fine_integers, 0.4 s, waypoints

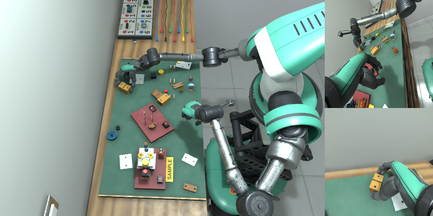R 704 -165 48, 25 40 -88, 85 -52 1, 66, tips 15 6 124, 23 87 125, 6 87 125, -10 40 67, -21 39 60. L 379 77 124, 1 0 -100, -50 87 0, 27, tips 15 -26 125, 23 -68 126, 6 -67 125, -10 -40 66, -21 -39 59. Base. Camera 497 733 1157, 1 -57 -82, -100 -2 0
70370,-16508,4831,-24736,-13949,-6242,6615,1510,610,12433,2344,8707,12507,648,8745,12532,-994,4040,6651,-2138,3902,5984,37912,7749,12411,-8080,30285,-14,2674,1542,-2564,12457,2331,-6754,12564,608,-6721,12529,-990,-4027,6598,-2104,-3870,5932,0,0,0

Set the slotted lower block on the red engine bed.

70395,-16506,4088,-24733,-13945,-6249,6594,1537,635,12407,2340,8711,12504,645,8762,12535,-928,4041,6607,-2111,3904,5992,37913,7755,12411,-8076,30286,-16,2685,1549,-2507,12424,2330,-6749,12566,610,-6715,12532,-998,-4000,6591,-2074,-3859,5923,16,0,0
